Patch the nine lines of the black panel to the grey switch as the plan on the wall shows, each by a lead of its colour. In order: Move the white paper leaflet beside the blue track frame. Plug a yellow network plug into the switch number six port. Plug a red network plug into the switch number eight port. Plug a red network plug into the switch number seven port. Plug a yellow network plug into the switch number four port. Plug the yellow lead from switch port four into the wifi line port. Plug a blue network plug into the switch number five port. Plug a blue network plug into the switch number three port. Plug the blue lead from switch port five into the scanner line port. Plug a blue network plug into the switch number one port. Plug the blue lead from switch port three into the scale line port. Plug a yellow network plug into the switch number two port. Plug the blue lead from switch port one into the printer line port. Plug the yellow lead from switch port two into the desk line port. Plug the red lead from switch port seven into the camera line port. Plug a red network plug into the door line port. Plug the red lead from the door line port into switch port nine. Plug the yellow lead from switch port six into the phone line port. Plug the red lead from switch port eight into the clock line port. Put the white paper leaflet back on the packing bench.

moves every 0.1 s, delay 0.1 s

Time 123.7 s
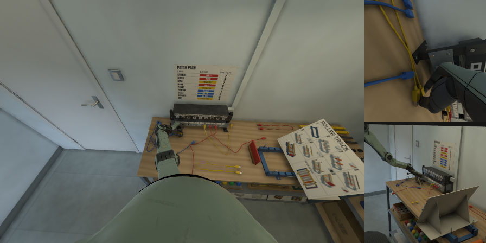C551 R496732403562578490516500599002t519541648i521571650m508553586r487548577e480644305 E502551

R505501498500500499500i502488496m500500496r500500497
R511501497499501498500r500500497
R515501496499501498500m500500496r500501497
R517501496500501498500t502511497i502489497r500501497
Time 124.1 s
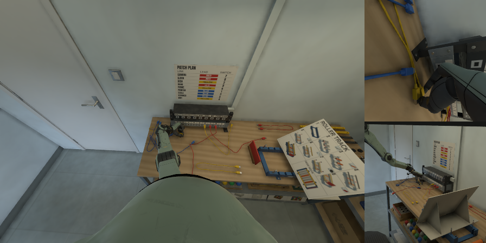C551 R499732402563577489517500599002t519541648i521571650m508553582r487549573e481645305 E502551

R516501495t501509498i501492498m500500496r500501497
R515501495
R510501496t501504499i501496499m500500499r500500499
Rt500500499i500500499m500500502r500500502
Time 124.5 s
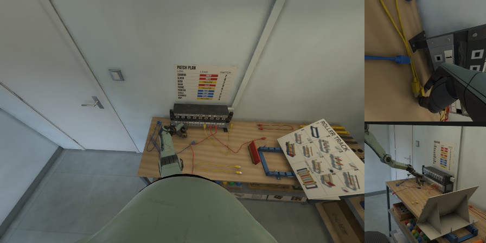C551 R505732401564576489518500598003t519540649i521571650m508553578r487550569e484648301 E502551

R501501500t500499500
Ri500501500
Rt500499500
Ri500503501
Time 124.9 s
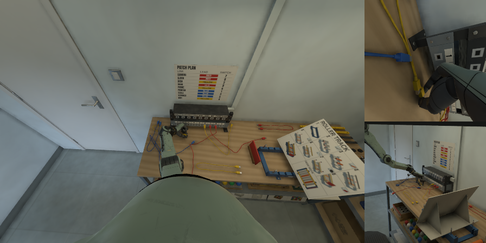C551 R506732400564576489518500598005t519538649i521571649m508553580r487550571e484649301 E502551

Rt500498499i499505500
Rt500497500
Rt500498500i499505500
hold
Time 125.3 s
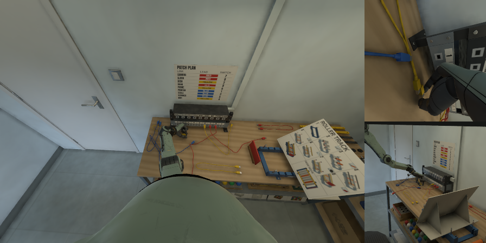C551 R506732400564576489518500598009t519536648i521575649m508553580r487550571e484649301 E502551

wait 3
Ri500500501
R498500500
R496500501
R494501501t500501500i500499500
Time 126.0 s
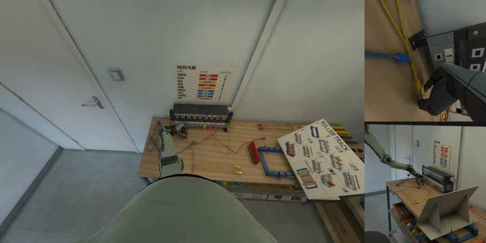C551 R505732400564576489518500598011t519535648i521577650m508553580r487550571e484649301 E502551

R494501501
R496501501i500498499
hold
Ri500498499
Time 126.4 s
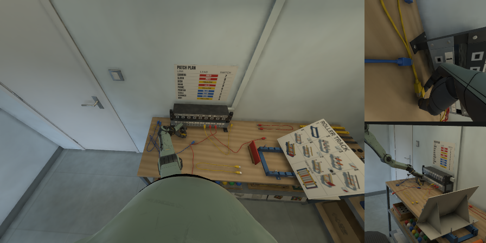C551 R503732401564576489518500598010t519536648i521577650m508553580r487550571e483647302 E502551

hold
R500500500499501500500i500497500
R499501501499502500500
R498501502500504500500
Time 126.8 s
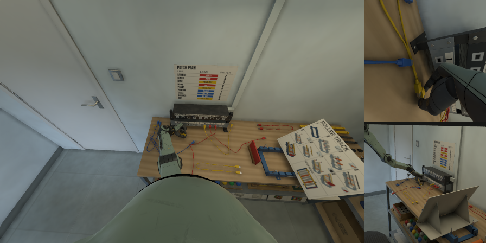C551 R503732401564576488519500598009t519536648i521576650m508553580r487550571e483647303 E502551

R497502502500504500500i500499500
R497502502
hold
R499502500
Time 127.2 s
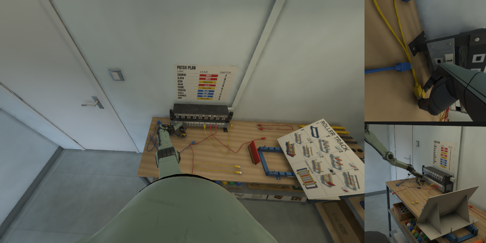C551 R502732402564575485523500597008t519536648i521574650m508553580r487550571e481642308 E502551

Rt501500500m500499508r500499506
Rt501503500i501497500m500499510r500499509
Rt501504500i501496500r500499507
Ri501496500
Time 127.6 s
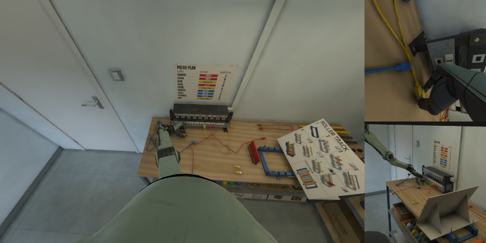C551 R502732402564575485523500597006t519538648i521574650m508552588r487549578e480642309 E502551

Rt500504500i500495500
Rt500499500i501494500
Rt501507498i501491497m500500499r500500499
Rt503519494i504480492m500500496r500500497
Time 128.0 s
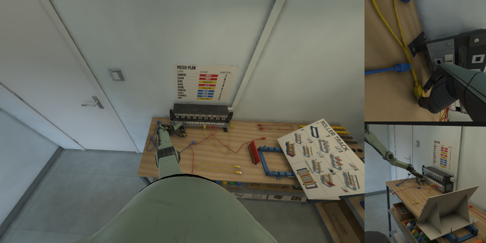C551 R502732402564575485523500597004t519539649i521572651m508552590r487548580e480642309 E502551

Rt504530488i506471486r500500496
Rt504529488i506471486m500500496r500500496
Rt504529488i506471486m500500496r500500497
R500498499i506470487m500500496r500500497
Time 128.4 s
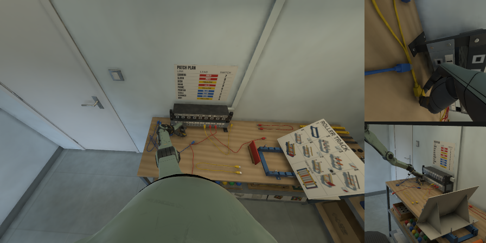C551 R502732402564576485522500597000t519542648i521570650m508552585r487548575e480642309 E502551

R500493499m500500496r500500497
R500483500t505524491i505474489m500500496r500501497
R501474500t504517495i503481493m500500496r500501497
R501472499t504514496i503485495m500500497r500501497
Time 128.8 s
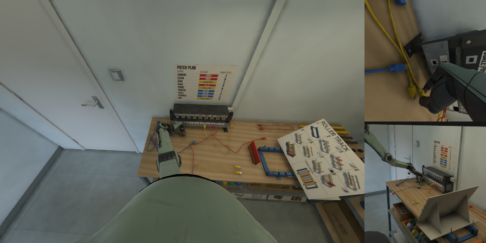C551 R502727402564576485522500597001t518542648i521570650m508553580r487549571e481645304 E502551

R500475500t504517494i503482493m500500497r500501497
R500483500t505521493i504479492m500501497
R500492500i503480492r500502498
Rt504513496i502487495m500501498
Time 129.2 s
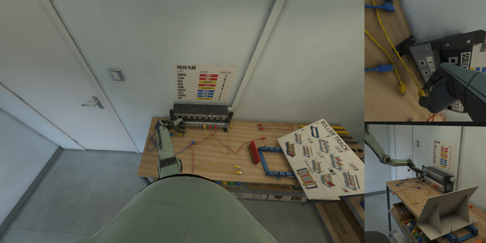C551 R502718402564576485522500597002t519541648i522570650m508553576r487550568e483649299 E502551

Rm500501500
Ri502487496
hold
hold
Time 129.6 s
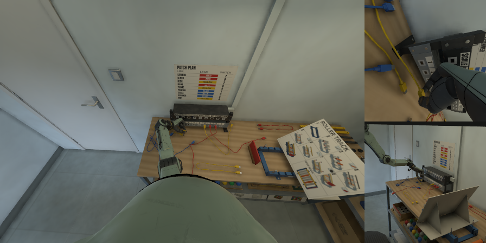C551 R502718402564576485522500597003t520541648i522570650m508554575r487552567e483649299 E502551

hold
R501496499498498500500
R503494498497495500500
R506499495495491500500
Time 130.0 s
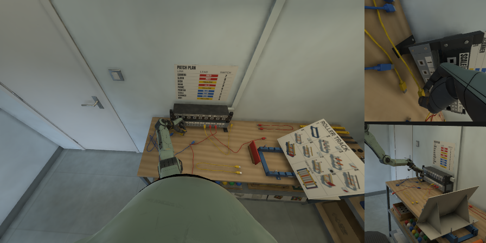C551 R502716401564575485520502598003t520541648i521570650m508554576r487552567e483650299 E502551

R508505493494487499500t502515496i502485495
R508509493494485499500
R507510494494484499500t502518494i503482493
R507508495495483498500t503521493i504479492
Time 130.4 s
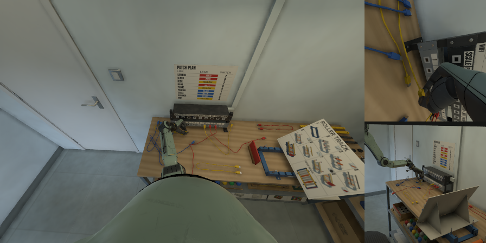C551 R505719399567573492500511599003t520541648i521570650m508554576r487552567e487654292 E502551

R506505496496482498500t504524491i505476490
R506501497497482498500t505527489i505473488
R507497498498482498500t505529488i503470486
R508495499499482499500
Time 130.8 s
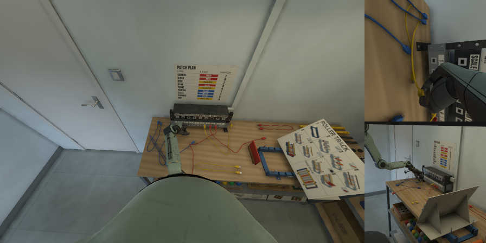C551 R508720398570571506474517595001t518542648i524570650m508554576r487552567e491659284 E502551

R509495499499482500500t507529488i505471487
R512494498499482502500
R513493499500482504500
R513495500500482504500
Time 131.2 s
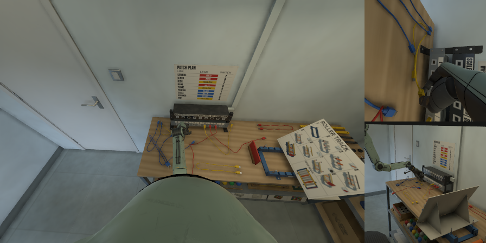C551 R512718398565572524449518584001t519542648i522570650m508554576r487552567e496662276 E502551

R512497502501482504500
R510501504501482505500
R509504506502483505500
R509506508502483505500
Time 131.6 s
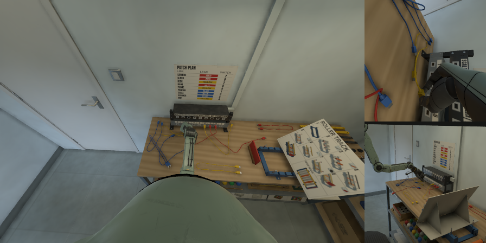C551 R516717400551576542427512567001t519542648i522570650m508554576r487552567e501663274 E502551

R510506508502482505500
R510503507502482504500
R509501505502482504500
R507496504502482504500
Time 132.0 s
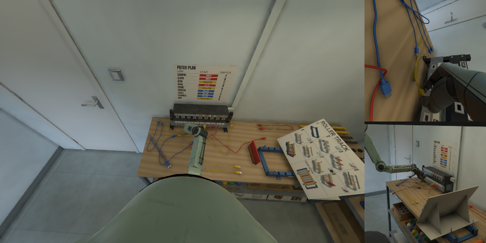C551 R520719404533577555411505546001t519542648i522570650m508554576r487552567e507661279 E502551

R506492502503482504500
R506490501504482504500t508529488
R506490500504483503500
R505494501503485503500
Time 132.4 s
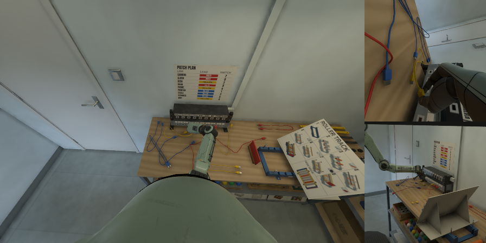C551 R522716405512574566402498520001t519542648i522570650m508554576r487552567e514657286 E502551

R504500501503487502500
R502506503502491501500t506526490i504474489
R501510504501495501500t505519493i502481492m500500499
R500507502t504513496i501487496
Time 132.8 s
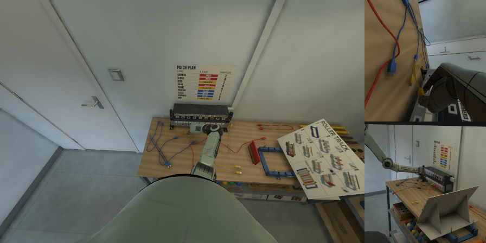C551 R523716406498572570400495503002t521541648i521570650m508554576r487552567e520652293 E502551

R500503500
Rt502513496
Ri502486495m500500501
hold
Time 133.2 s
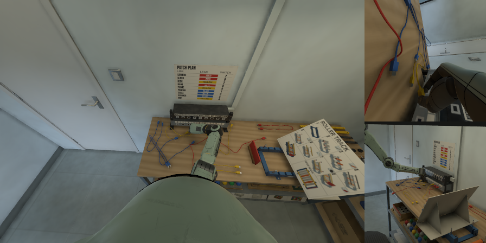C551 R523718407497571570400494502003t522541648i521571651m508554575r487552567e521650295 E502551

hold
hold
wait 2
Rt500513496
R500500502500499499500
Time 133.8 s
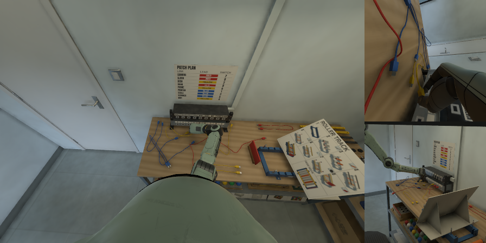C551 R523718407497572570400494502003t522541648i521571650m508554576r487552567e521650295 E502551

R499502507500498496500
R499502510500498494500
R499501510500498496500
R500500508500499498500
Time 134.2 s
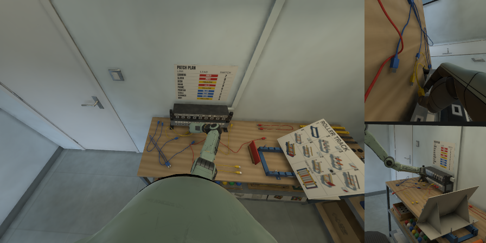C551 R522718409500572570400499500003t521541648i521571650m508554576r487552567e521649298 E502551

R501500507
R501500508
R501501509500499500500
R501501507500498500500
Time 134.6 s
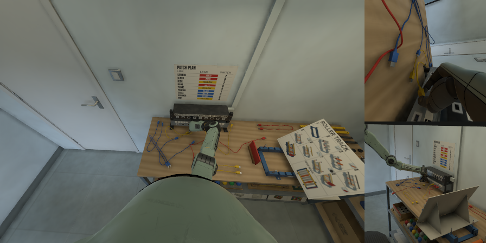C551 R523719413500572570400501499003t521541648i521571650m508554576r487552567e522645302 E502551

R501500505t500515495i503483494
Rt500518494i504480493
Rt500521493i504477491
Rt500524491i504474489
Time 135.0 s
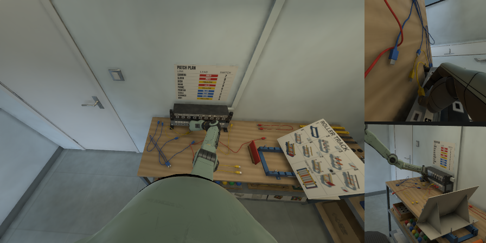C551 R523719414499572570400501497002t522542648i522571650m508554576r487552567e523642306 E502551

Rt501527489i505471487
R500500503t502529488i506470486
hold
hold
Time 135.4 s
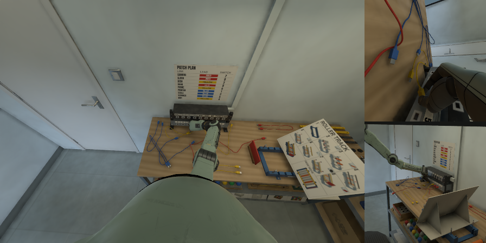C551 R523719414499572570400501497002t521542648i521570650m508554576r487552567e524642306 E502551

hold
R500500504
R500500505t503537483i508462480
R501500506t502538482i508460479
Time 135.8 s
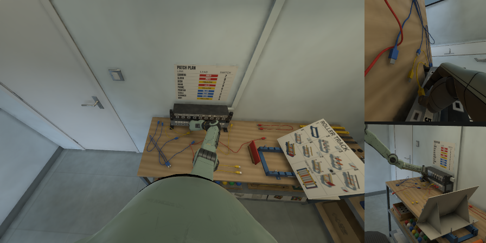C551 R523719415499572570400501497001t521542648i521570650m508554576r487552567e524642306 E502551

R501500507t502539481i508460478
hold
R500500506t502530487i506468485
R500501503t500510497i501489496
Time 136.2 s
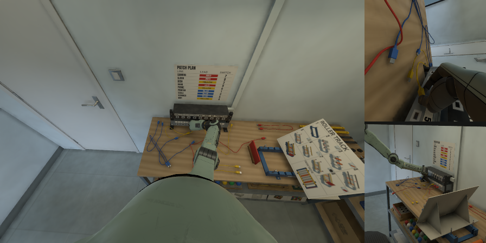C551 R523719415499572569400501497001t522543648i522570650m508554576r487552567e524641308 E502551

R500501500t500499500i499500500
R500500499i500501500
R500501498t500499500
R500501490
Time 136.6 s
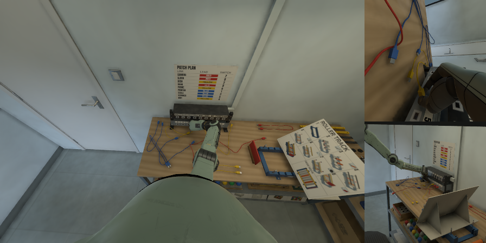C551 R523719414499572570400501497004t522540648i521572650m508555576r487552567e523642305 E502551

R500501481t500499500i500501500
R500500480i500501499
R500500485t500499500
R500500493i500501500m500500502r500499503
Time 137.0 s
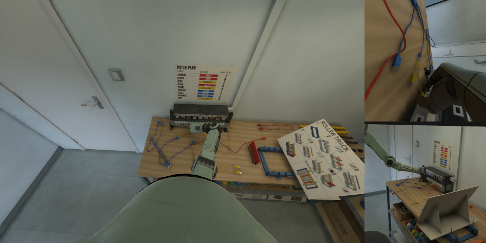C551 R523719408499572570400501497006t522539648i521574650m508555576r487552567e521649297 E502551

Rt499499500m500498508r500498506
Rm500499505r500499506
Rt498500501i500499500m500499511r500498510
R500500499t498503501i500496500
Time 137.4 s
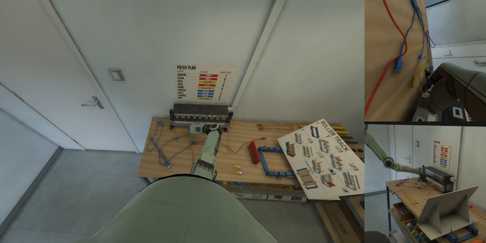C551 R523719406499572570400501497006t521539648i521575650m508553582r487550572e521650295 E502551

Rt499504500i500495500
Rt500506500i500495500
Rt500505500i500495500
Rt500504500i501495500
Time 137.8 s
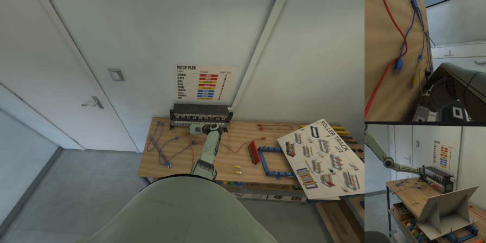C551 R523719406499572570400501497000t519542649i521570650m508553590r487548580e521650295 E502551

Rt500505500i501494500
Rt500505500i501494500
R501500502t500503500i500499500
R502500509t500508497i501490497m500500499r500500499
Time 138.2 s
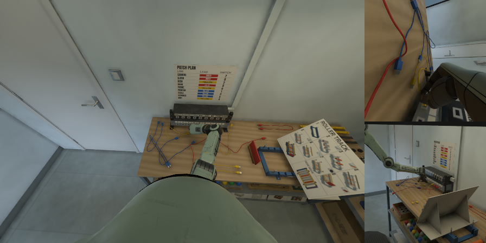C551 R523719406499572570400501497000t520547649i522566651m508553590r487549580e521650295 E502551

R503500516t500509497m500500498r500500498
R504499519m500500497r500500497
R504499517
R504498518t497506498i502491497m500500498r500500498
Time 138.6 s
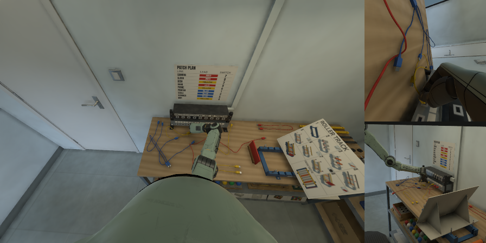C551 R523719409498572569400501497000t523551648i522563650m508553588r487549578e522647301 E502551

R502502514t498507498i502489497m500500498
Rt499509497i502488496
Rt500510497i502487496r500501499
Rt500512496i502486495m500500499
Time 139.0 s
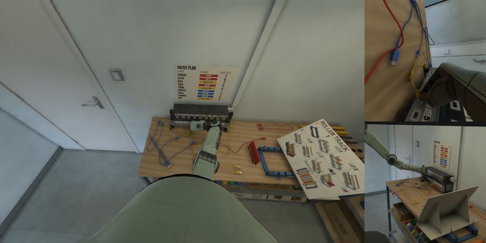C551 R525717413498571570400501497000t521550649i522564651m508553585r487549576e524644305 E502551

R501509505i502485495r500500499
Rt500513495i503484494m500500499r500500499
Rt500514495i503483494m500500499
Rt500515494i503482493r500500499
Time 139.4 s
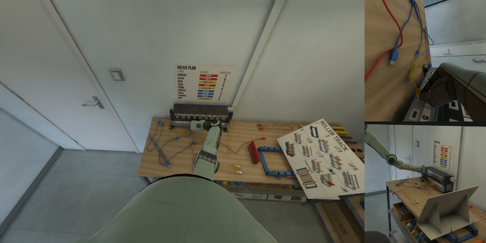C551 R525717414498571570400501497000t521550648i522564651m508553584r487549575e524643305 E502551

R501509503t501516494m500500499
R496510495t501517493i504480492r500500499
R492510488t501518493i504479492m500500499
R493511490t501519492i502478491m500500499
R498514498t500521491m500500499r500500499
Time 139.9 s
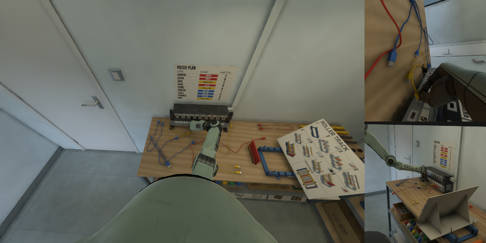C551 R523715412499570571400501497000t522549649i529561650m508553583r487549574e522647300 E502551

R501512508t499514496i498489496
R502510514t500517494i500487494
R502509514t500516495i500487495r500500501
R501509510t502525490i503478490m500500501
